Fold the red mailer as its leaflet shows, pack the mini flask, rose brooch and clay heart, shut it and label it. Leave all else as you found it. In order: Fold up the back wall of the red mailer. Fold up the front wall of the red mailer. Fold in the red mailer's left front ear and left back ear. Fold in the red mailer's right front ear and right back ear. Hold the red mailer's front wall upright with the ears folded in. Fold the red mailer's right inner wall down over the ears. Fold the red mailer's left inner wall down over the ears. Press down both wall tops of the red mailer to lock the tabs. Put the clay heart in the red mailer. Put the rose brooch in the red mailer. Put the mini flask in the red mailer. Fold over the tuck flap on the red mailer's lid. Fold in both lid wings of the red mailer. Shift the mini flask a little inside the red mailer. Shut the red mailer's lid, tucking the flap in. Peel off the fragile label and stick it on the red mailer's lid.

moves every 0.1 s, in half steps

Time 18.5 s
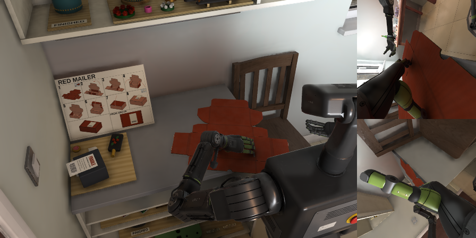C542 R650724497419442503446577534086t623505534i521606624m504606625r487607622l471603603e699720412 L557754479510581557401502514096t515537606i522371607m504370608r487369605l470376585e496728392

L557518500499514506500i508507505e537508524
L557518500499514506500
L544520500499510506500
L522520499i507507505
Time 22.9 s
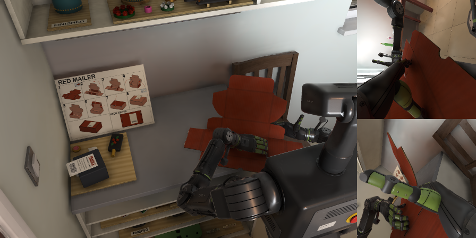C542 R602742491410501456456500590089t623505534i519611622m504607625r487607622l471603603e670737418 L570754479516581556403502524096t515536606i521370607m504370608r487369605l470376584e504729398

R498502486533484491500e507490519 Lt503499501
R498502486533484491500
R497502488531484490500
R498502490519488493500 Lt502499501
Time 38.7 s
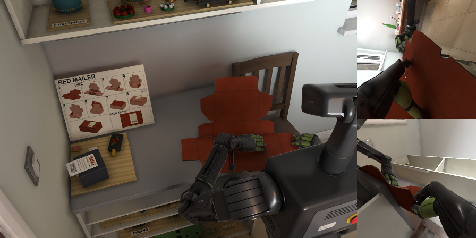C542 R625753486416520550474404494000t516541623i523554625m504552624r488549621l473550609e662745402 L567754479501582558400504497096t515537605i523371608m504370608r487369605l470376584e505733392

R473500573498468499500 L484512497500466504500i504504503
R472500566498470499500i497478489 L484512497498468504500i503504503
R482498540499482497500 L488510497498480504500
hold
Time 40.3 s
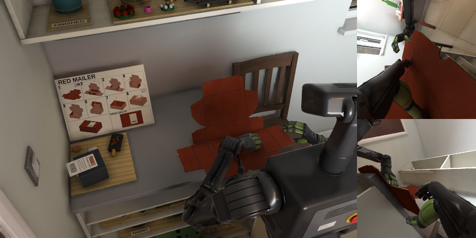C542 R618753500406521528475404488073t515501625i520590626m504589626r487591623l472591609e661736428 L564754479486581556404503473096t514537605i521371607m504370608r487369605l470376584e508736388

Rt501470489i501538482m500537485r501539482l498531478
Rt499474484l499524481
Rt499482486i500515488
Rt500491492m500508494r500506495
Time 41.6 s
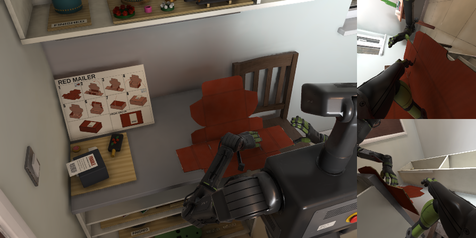C542 R623753501406521528475404488096t515463606i521629607m504630608r488631604l470623585e663734429 L563751479485582555404501473096t516537605i524374610m504370608r487369605l470376584e507735391

R538494500 L501470498499498502500i497497497
R533496500 Li497497497
R520496500
Li500499499
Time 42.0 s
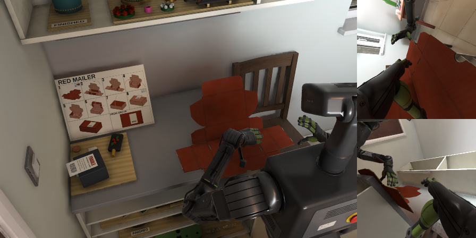C542 R631752501406521528475404488096t515463606i521629607m504630608r488631604l470623585e666732432 L563746479484582555404499472096t515537606i521371607m504370608r487369605l470376584e508734393

L497498497
hold
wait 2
R499498497
R500498496 L499496497
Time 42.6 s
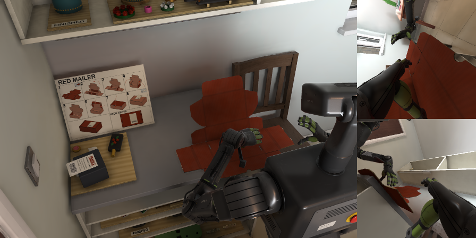C542 R631752501406521528475404488096t515463606i521629607m504630608r488631604l470623585e666732432 L563746479484582555404499472096t515537606i521371607m504370608r487369605l470376584e507734392

hold
hold
L499498497
hold
R501486498497500492500 L492494488503502495500t500492508i500512510m500512510r500513510l502511511
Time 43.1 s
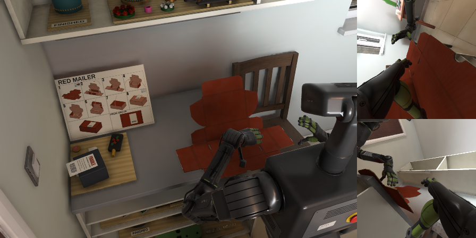C542 R631752501406521528475404488096t515463606i521629607m504630608r488631604l470623585e666732432 L563745479484582555404500472096t515536606i521371607m504370608r487369605l470376585e507734392

R503466499490498480500e534512459 L478484472501502487500t500488510
R504450495485498471500e549508452 L467474461502502481500i500511509m500512510r500513510l502512511
R505438494484500464500e554496459 L460468448505502476500t500492506i500512508m500513508r500512508l500511508e461504436
R506430496482500459500e561480473 L451464440505502469500t500495503i500511507m500513507r500512507l500515509e454500419
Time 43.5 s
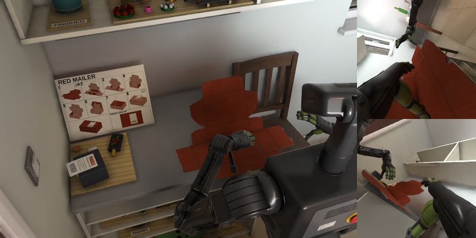C542 R633742501414547522452412499096t515463606i521629607m504630608r488631604l470623585e676733422 L556740469499582557405516474096t515524617i521386620m504386622r487386618l472395602e500735382

R503428497480498458500e566466491 L446462436504502467500t500496503i500512507m500513505r500513505e448492412
R501430498480498458500 L445462437504502467500t500496502i500512504m500512502r500512502l500511505
R488436497482498457500 L448462436506502468500t500495503i500512503m500511501r500511501l500505502
R470442493485496456500 L448462436505502469500t500491504i500509501m500513500r500513500l500504502
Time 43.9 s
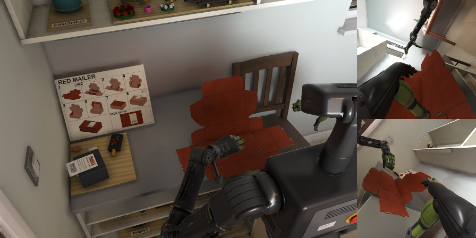C542 R633729500435575512426434509096t515463606i521629607m504630608r488631604l470623585e689724423 L545731455520577560412541476096t515518620i521402625m504402625r487402622l473410609e489732362

R441454488490492454500 L446462436503502469500t500488505i500513500m500512500r500512500e475474407
R414466485497488454500 L448464436504502467500t500488504m500505500r500505500e493480409
R400472483499486455500 L448464436504502467500t500490502i500504500m500504500r500504500e507488413
R396474483499486455500 L447466438504504467500t500491500i500502500
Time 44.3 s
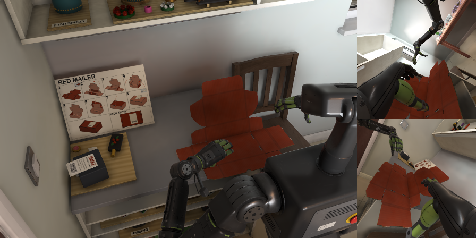C542 R615723497465594504406465503096t515463606i521629607m504630608r488631604l470623585e690713435 L534722442539568562424562479078t515504625i521411625m504411625r487411621l472410609e486727341

R394482482500486458500 L451482440504504462500t500489500
R396490481500488462500 L456500442505504456500t500498500
R405508481500490471500 L463518448507504452500t501488501i500508500m500505500
R415528483499494482500 L469532453507504451500t500499500i500501500m500501500
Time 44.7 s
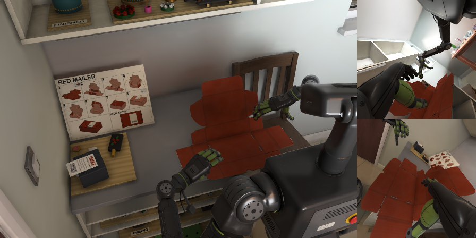C542 R594723493491600501401491494096t515463606i521629607m504630608r488631604l470623585e674709451 L525722430560548564449585484064t515494625i521416625m504414625r487412621l472410609e498731329

R422540484501496489500 L476540456507504452500t501487500i500506500m500503500
R425542485502496492500 L477540459507504452500t500501499i500496500m500498500
R426544484500496491500 L478538461506504454500
R428544484499498493500 L482536463506504459500e537514502
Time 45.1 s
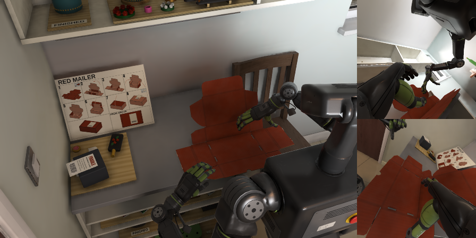C542 R577733489499600500400499491096t515463606i521629607m504630608r488631604l470623585e661711455 L520729421574521564481598490064t515493624i521414626m504413625r487412621l472410609e511736326

R432546486501498494500 L489524475504502473500e522506501
R438546487501498494500 L498510490501502489500
R459546490500498496500
R480544495
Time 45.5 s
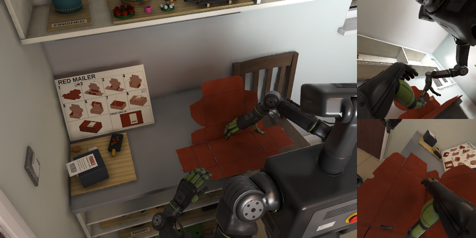C542 R565744487503600500401503490096t515463606i521629607m504630608r488631604l470623585e650714455 L519731418576514564490599491066t515494624i521413625m504413625r487412621l472410609e514737326

R495540497 L504498502
R499536497
R503534499 L503498499
R503532499
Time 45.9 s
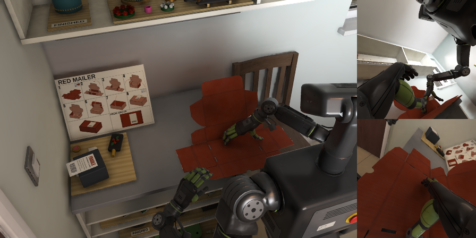C542 R565751487503600500401503490096t515463606i521629607m504630608r488631604l470623585e649717453 L519731419576514564489599491066t515494624i521413625m504413625r487412621l472410609e514737326

R503532499
R502532501
R503526499
R505520498m500496504
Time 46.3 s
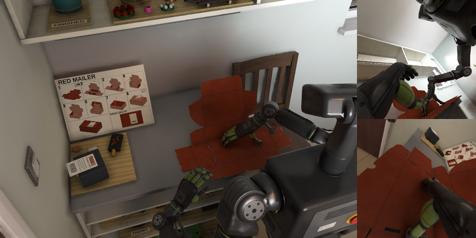C542 R564755487500600501400500490096t515463606i521631606m504634605r488631604l470623585e649719451 L519731418576514564489599491066t515494624i521413625m504413625r487412621l472410609e514737326

Rm500495505
Rt500501501i501498502
Rm500494506
Rm500493506
Ri500498502 L500500504
Rm500492506 L501500507
Ri500498502
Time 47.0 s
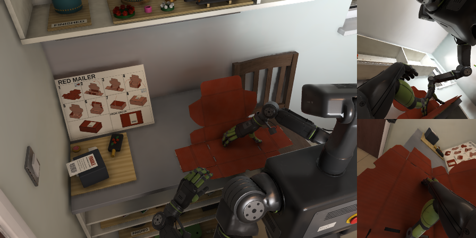C542 R564755487499600501400499490096t515463606i521630607m504633606r488631604l470624585e650719451 L519731419576514564489599491066t515494624i521413625m504413625r487412621l472410609e514737327

Rt500501501m500491507
Rm500490507
Ri500498501
R505522498m500489507 L506508505500496500500
R505526498499500488500 L524524511501486498500
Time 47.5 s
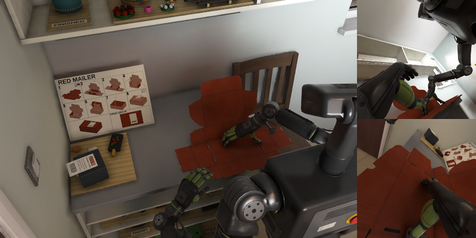C542 R564755487498600501400499490096t515463606i521630607m504633607r488631604l470624585e650719451 L520733420574514566490599491066t515494624i521413625m504413625r487412621l472410609e515738327

R505530498m500488507 L538536518503476497500
Rt500502501 L545542521503472497500
L545544523503474497500
Rm500487507 L543544526502476496500e563510507
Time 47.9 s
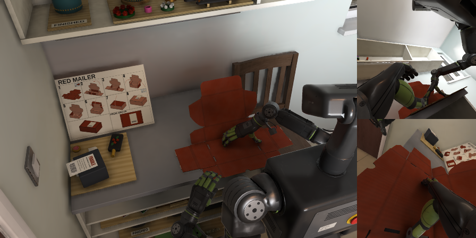C542 R564755487498600502401498490096t515463605i521629607m504632607r488631604l470624585e650720451 L530742424560510579494600493066t515494624i521413625m504413625r487412621l472410609e531741326

L538542533501482498500
Rm500487507 L532540537501488498500
Rt500503503m500486507 L528532544500492500500
L524520548
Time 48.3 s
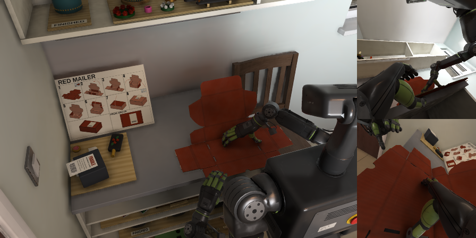C542 R564755487498600502401498490096t515463605i521629607m504632607r488631604l469624585e650720451 L537750433553509584495600493066t515494624i521413625m504413625r487412621l472410609e540743332

Ri501499500m500486508 L521508549
Rt501503503m500485508 L519502550
L517490545
Rt501504503 L512472536497500501500
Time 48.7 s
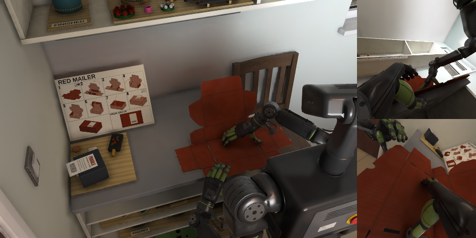C542 R564755487498600502401498490096t515463605i521629607m504632607r488631604l469624585e649720451 L541748442553509584495600492066t515494624i521413625m504413625r487412621l472410609e541745339

Rt500504504m500484509 L509456528491506505500e474500495
L505448522483514512500e430494479
L501446522477518516500e406490483
Ri500500501m500483509 L498448528476518518500t499497500e412492506
